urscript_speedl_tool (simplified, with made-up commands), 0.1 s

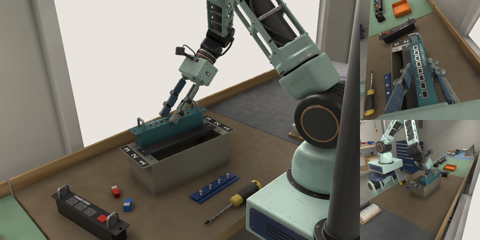R -57 470 1011, -57 72 -40, -57 0 82, 43. Base. Camera 639, -3 44 90, 100 6 0

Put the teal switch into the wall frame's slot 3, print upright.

speedl(in_tool([-0.064, 0.004, 0.065, 0.00, 0.00, 0.00]), a=5)
rq_move(194)
set_base([0.000, 0.000, 0.00])
